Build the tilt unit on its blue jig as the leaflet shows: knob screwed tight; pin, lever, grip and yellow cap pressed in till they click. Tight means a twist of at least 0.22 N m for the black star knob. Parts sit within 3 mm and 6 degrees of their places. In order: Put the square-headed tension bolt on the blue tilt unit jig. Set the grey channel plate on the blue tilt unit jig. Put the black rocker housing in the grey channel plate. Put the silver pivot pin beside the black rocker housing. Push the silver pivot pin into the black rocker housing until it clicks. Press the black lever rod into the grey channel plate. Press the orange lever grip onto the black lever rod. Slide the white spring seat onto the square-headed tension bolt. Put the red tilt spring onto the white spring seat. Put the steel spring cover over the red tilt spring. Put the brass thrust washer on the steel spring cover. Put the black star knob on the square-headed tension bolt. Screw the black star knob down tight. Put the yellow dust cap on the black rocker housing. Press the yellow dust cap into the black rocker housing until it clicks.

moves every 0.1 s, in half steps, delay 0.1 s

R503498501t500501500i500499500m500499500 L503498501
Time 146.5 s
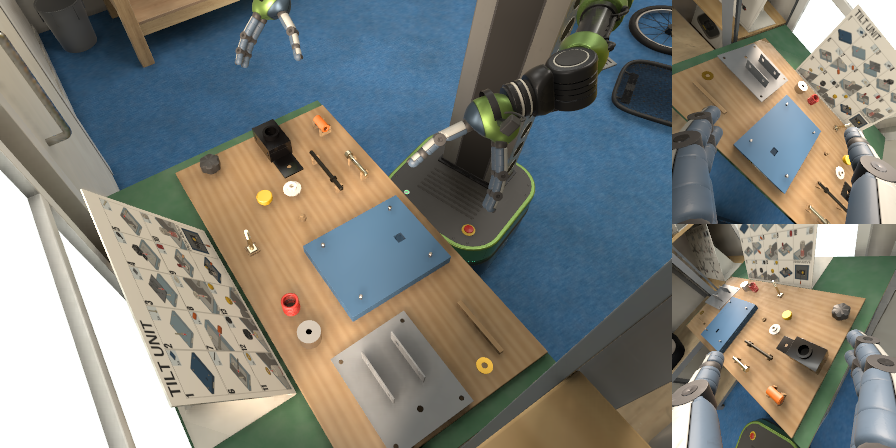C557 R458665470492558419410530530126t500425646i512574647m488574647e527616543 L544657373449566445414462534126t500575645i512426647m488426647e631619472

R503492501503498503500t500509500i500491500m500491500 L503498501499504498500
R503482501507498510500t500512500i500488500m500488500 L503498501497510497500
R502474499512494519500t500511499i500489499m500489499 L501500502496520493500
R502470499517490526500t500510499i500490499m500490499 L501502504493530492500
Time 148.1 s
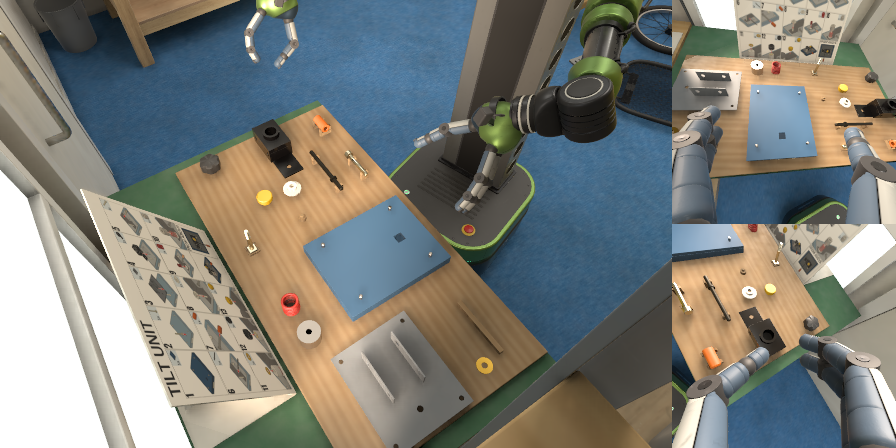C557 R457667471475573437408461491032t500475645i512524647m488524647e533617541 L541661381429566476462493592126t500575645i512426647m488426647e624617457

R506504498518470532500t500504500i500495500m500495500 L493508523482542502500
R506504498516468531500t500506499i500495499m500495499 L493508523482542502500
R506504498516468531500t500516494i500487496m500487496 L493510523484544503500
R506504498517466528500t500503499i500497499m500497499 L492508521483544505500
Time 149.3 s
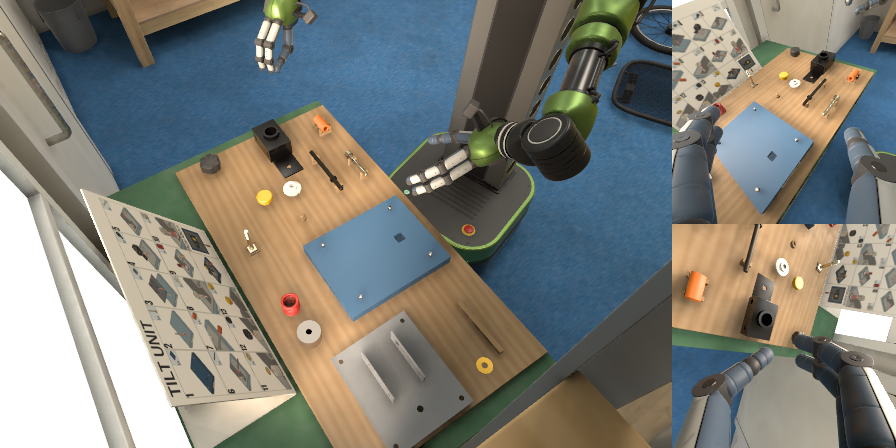C557 R460670469473578443463437432022t500480645i512519647m488519647e538618540 L536666393418554519537523590126t500575645i512426647m488426647e615611441

R508504493518462524500 L492512515492542513500
R508504493518462524500 L491512511494538514500
R508504493518462524500 L494510508495532512500
R508506493517462522500 L495506506497526509500
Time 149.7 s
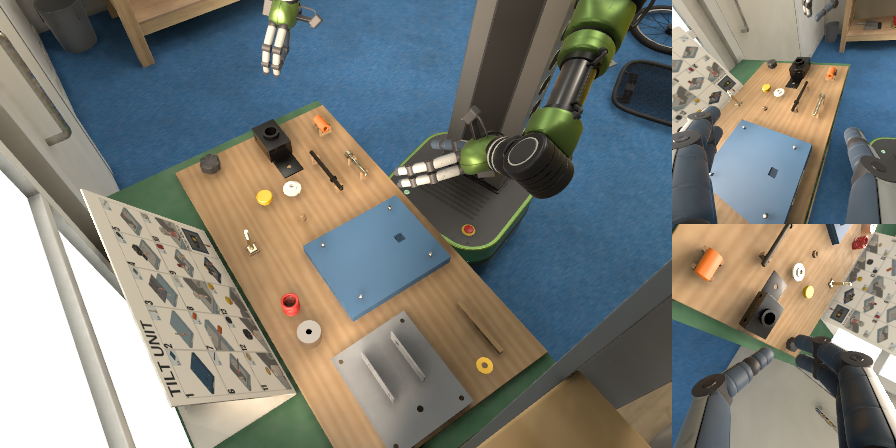C557 R461671467475580445489442420022t500480645i512519647m488519647e539618540 L534669395421549537555531577126t500575645i512426647m488426647e609605433

R508506493519462521500 L499504504497516505500
R508506493519462521500
R508504491519462519500 L501500504
R508504491521462519500
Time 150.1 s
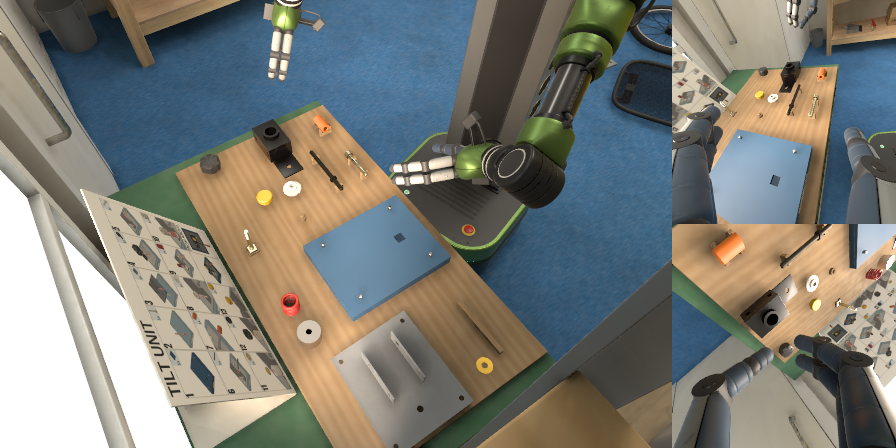C557 R462672466477583449516451414022t500480645i512519647m488519647e540618539 L534670396423547544561534571126t500575645i512426647m488426647e605600427

R508504493521464519500
R508506491521462521500
R508506491521462519500
R508504491521462519500
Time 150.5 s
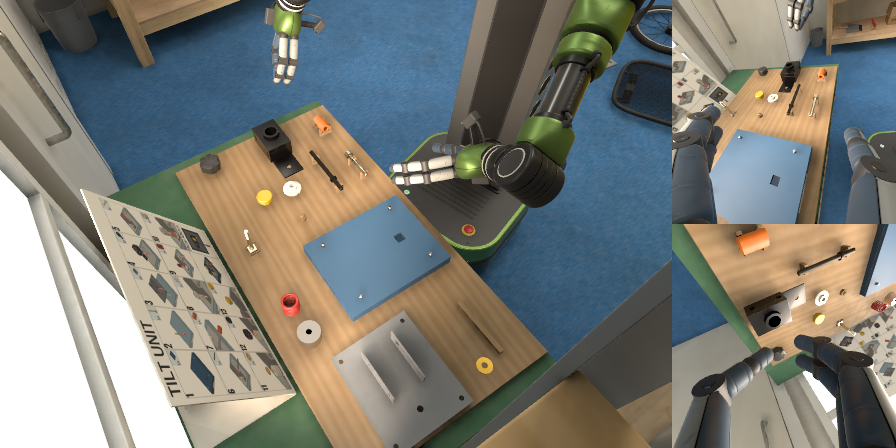C557 R463674464478586454541466415022t500480645i512519647m488519647e541618539 L534670396423547544561534571126t500575645i512426647m488426647e605600427

R508504491521462519500
R508506491522462518500
R508506491522464518500
R507504489522464518500
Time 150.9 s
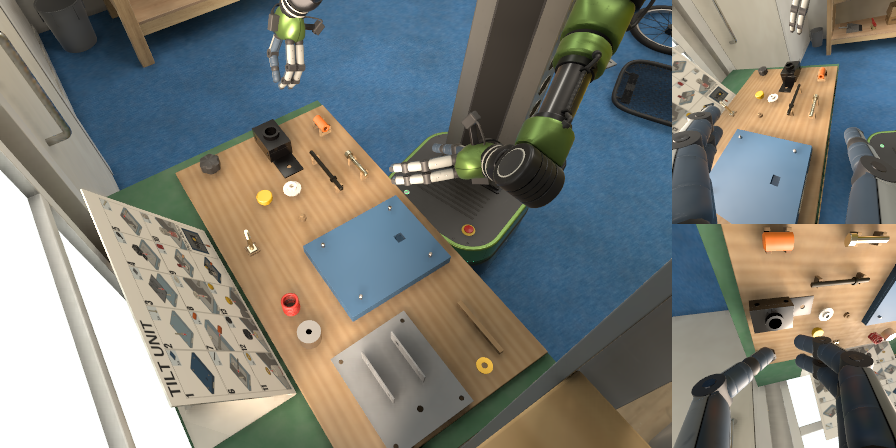C557 R464675462478590461562482424022t500480645i512519647m488519647e541618539 L534670396423547543561534571126t500575645i512426647m488426647e605600427

R507504489522464518500
R507504489524462518500
R505504490525462519500
R505502488525464519500
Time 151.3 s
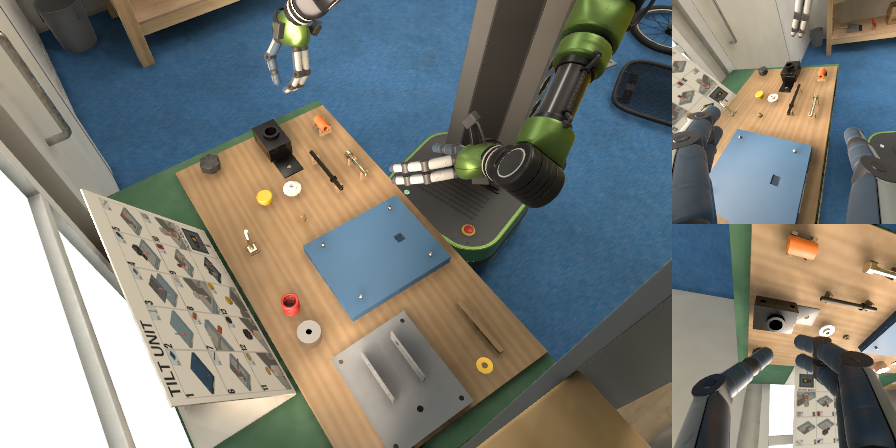C557 R465676460476592469579500439022t500480645i512519647m488519647e542618538 L534670396423547543561534571126t500575645i512426647m488426647e605600427

R505502488524464518500
R506502486524464518500
R506502486524464518500
R506502486525464519500
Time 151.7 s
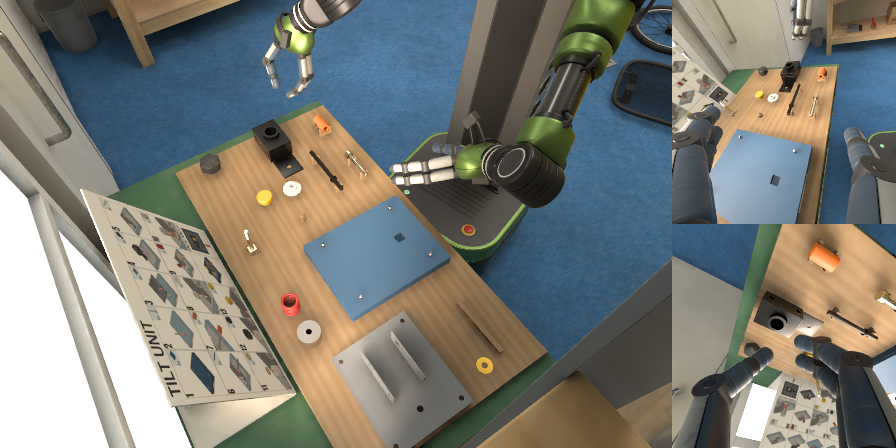C557 R466677458472593478590517459022t500480645i512519647m488519647e542618537 L534670396423547543561534571126t500575645i512426647m488426647e605600427

R504502486525466519500
R504500486525466519500
R503500484527466519500
R505500484527466519500
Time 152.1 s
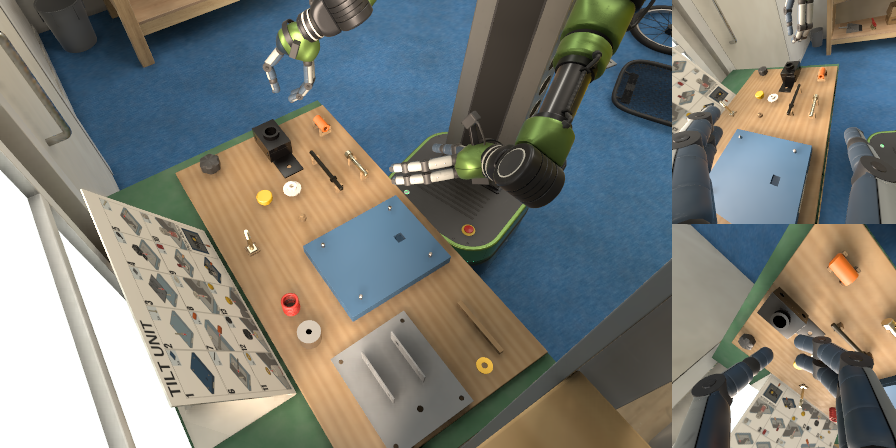C557 R467677456465593486593532482022t500480645i512519647m488519647e543618536 L534670396423547543561534571126t500575645i512426647m488426647e605600427

R505498482527466519500
R505498482527466519500
R505498482527468521500
R505498482527468521500
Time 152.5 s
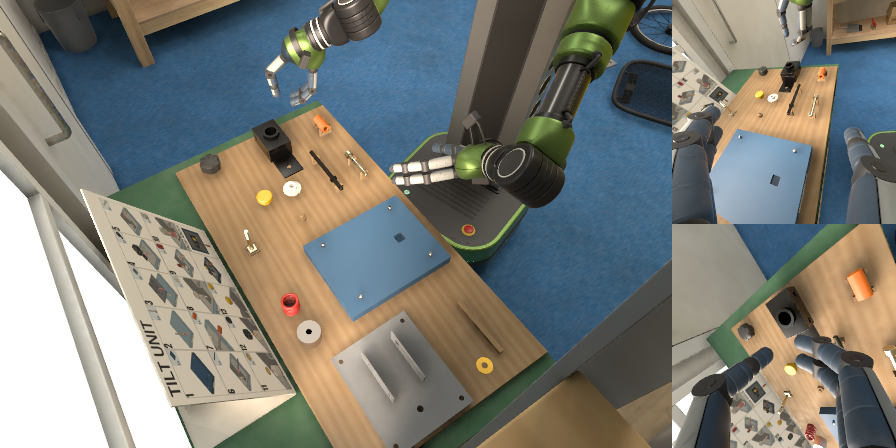C557 R467677452457590493590544508022t500480645i512519647m488519647e543618535 L534670396423547543561534571126t500575645i512426647m488426647e605600427

R506498486520474517500
R504498492511484509500
R501498497
hold
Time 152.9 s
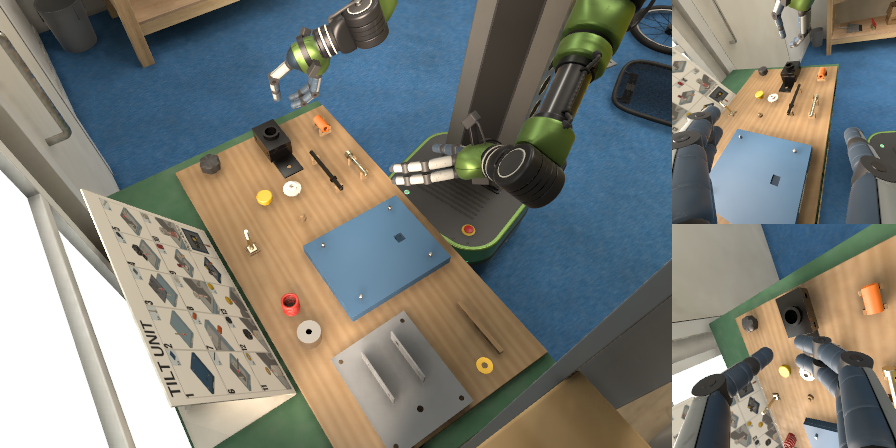C557 R468677450449586497583550525022t500480645i512519647m488519647e543618534 L534670396423547543561534571126t500575645i512426647m488426647e605600427

hold
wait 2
R501498504 L501496504
L502494506
R502498506
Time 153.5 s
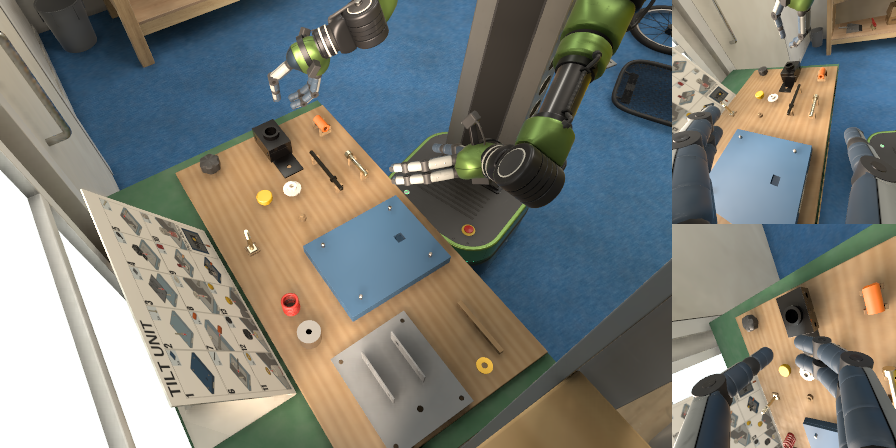C557 R467677450449586496583550525022t500480645i512519647m488519647e543618534 L534670396423547543561534571126t500575645i512426647m488426647e605600427

hold
hold
hold
R502498493509490508500
R503496484519480515500
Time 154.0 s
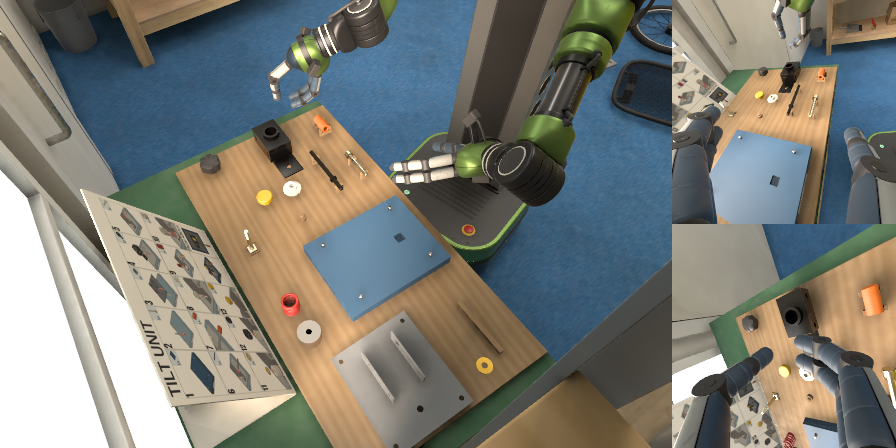C557 R467676450449586496583550525022t500480645i512519647m488519647e543618534 L534669396423547543561534571126t500575645i512426647m488426647e605601428

R505494477526472521500
R507494475528468523500
R509494474528468523500
R509494474529468525500
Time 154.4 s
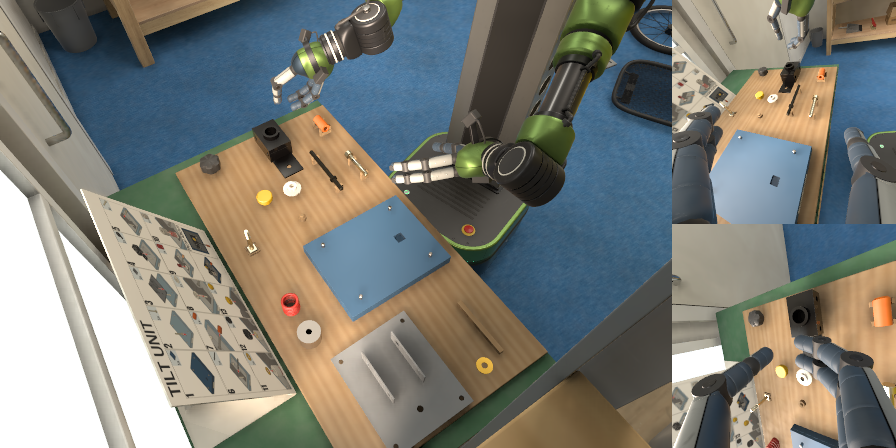C557 R468676446441581500573554543022t500480645i512519647m488519647e544618533 L534669396423547543561534571126t500575645i512426647m488426647e605601428

R509494474527470525500
R509494474527470525500
R510492472527470525500
R512490471529470525500
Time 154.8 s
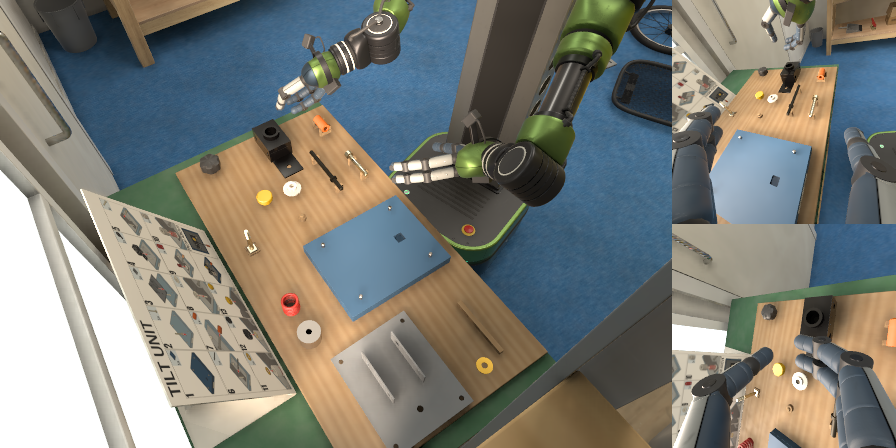C557 R469675442429571501554554564022t500480645i512519647m488519647e544617531 L534669396423547543561534571126t500575645i512426647m488426647e605601428

R516488466527472525500
R520482462527472525500
R527480458527472527500
R531478457527472527500
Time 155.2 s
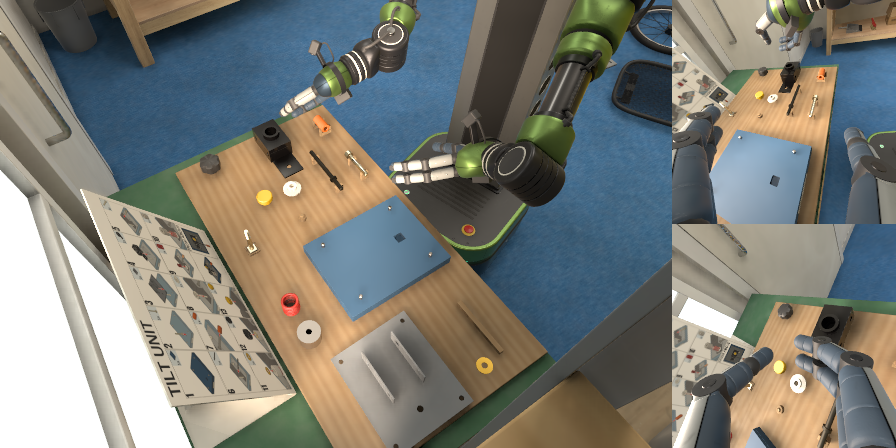C557 R471673435419559498534548581022t500480645i512519647m488519647e544617529 L534669396423547543561534571126t500575645i512426647m488426647e605601428

R532478456525472528500
R531478457525472528500
R529480459525472528500
R528482464526472530500
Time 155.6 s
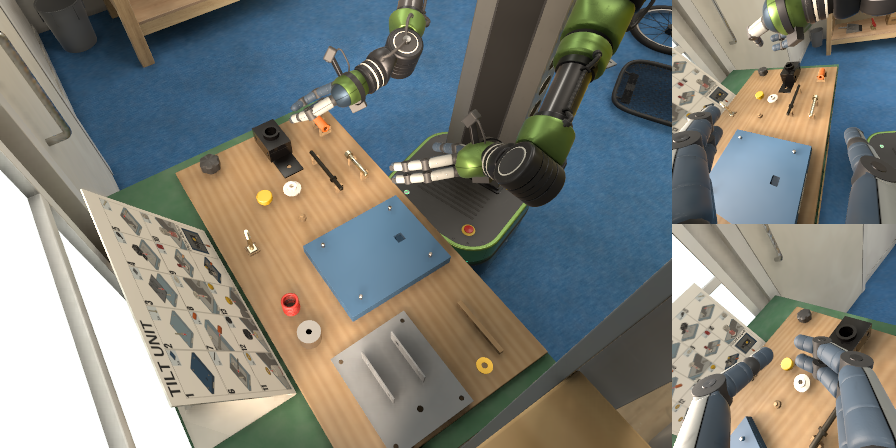C557 R477669427411545493512538592022t500480645i512519647m488519647e545616526 L534669396423547543561534571126t500575645i512426647m488426647e605601428

R526488469524474530500
R523490472524474530500
R518492476524474530500
R510494480524474530500
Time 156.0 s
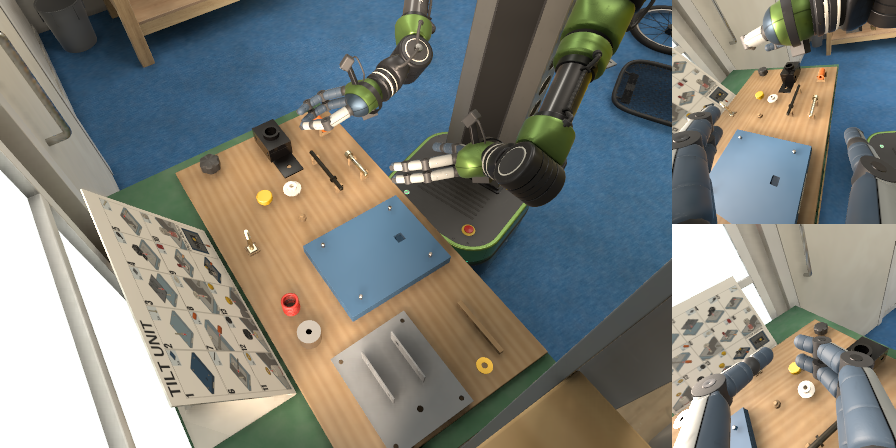C557 R481666421406530484491524597022t500480645i512519647m488519647e545616524 L534669396423547543561534571126t500575645i512426647m488426647e605601428

R504496486522476529500
R500498492519478526500
R497500497515482521500
R494500500512486517500
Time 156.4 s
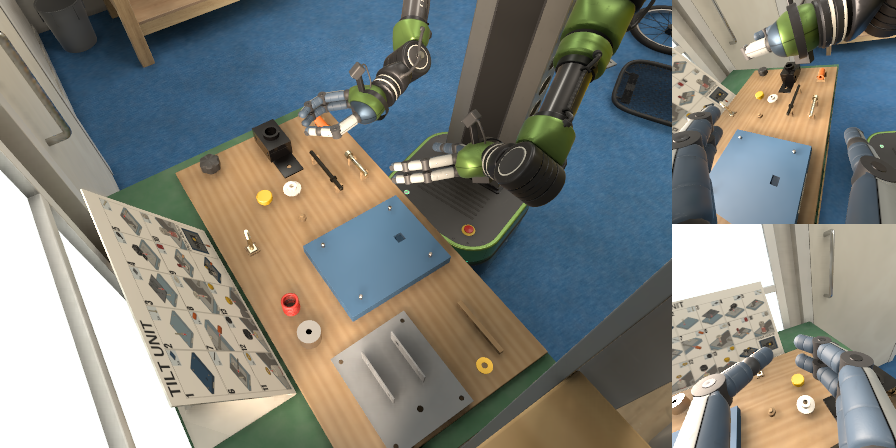C557 R482665417405516473474507596022t500480645i512519647m488519647e545616524 L534669396423547543561534571126t500575645i512426647m488426647e605601428

hold
R497500503504496505500
hold
hold
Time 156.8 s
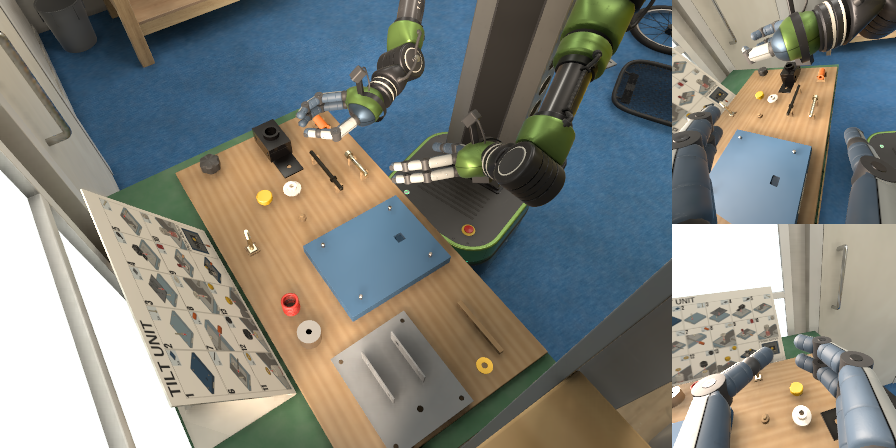C557 R481665417406510468468500595022t500480645i512519647m488519647e544616525 L534669396423547543561534571126t500575645i512426647m488426647e605601428

hold
B502502499
B507508494
B513517488
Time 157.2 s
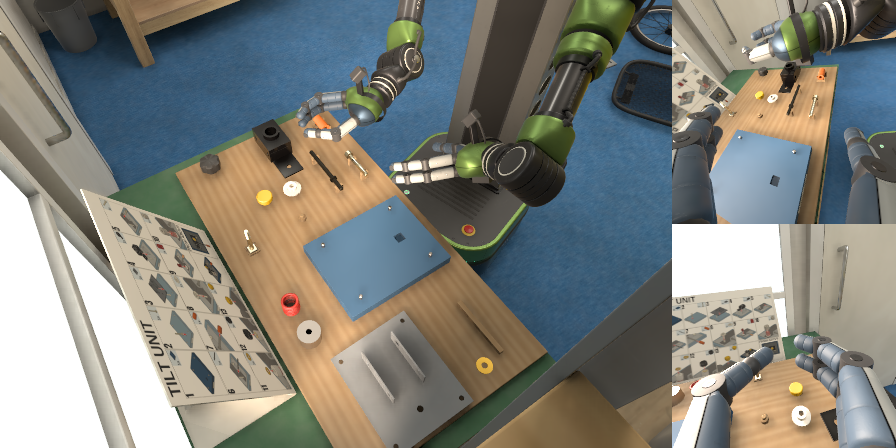C557 R481665417406510468467500595022t500480645i512519647m488519647e544616524 L534669396423547543561534571126t500575645i512426647m488426647e605601427

B520526482
B528534477
B534540472
B537545468
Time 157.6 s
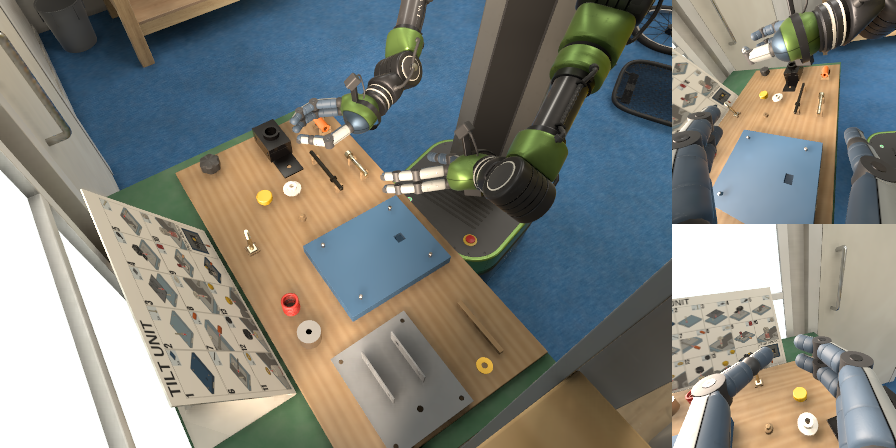C557 R478665411404510472472500596022t500480645i512519647m488519647e546616514 L529669388425547547565534568126t500575645i512426647m488426647e602600414

B540548466
B541549465
B541549464
L502498506 B540548465
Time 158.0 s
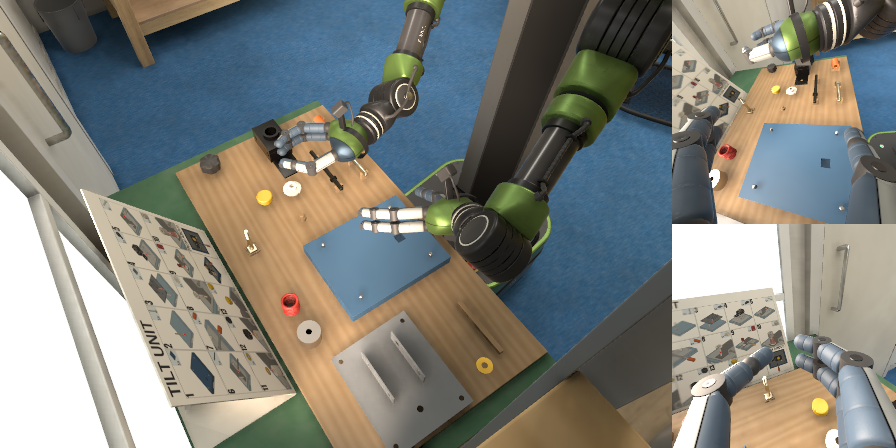C557 R471665396402510482482500598022t500480645i512519647m488519647e549616494 L520669368431547555571534561126t500575645i512426647m488426647e595601388

B538545468
B534541471
B528535475
B522527481
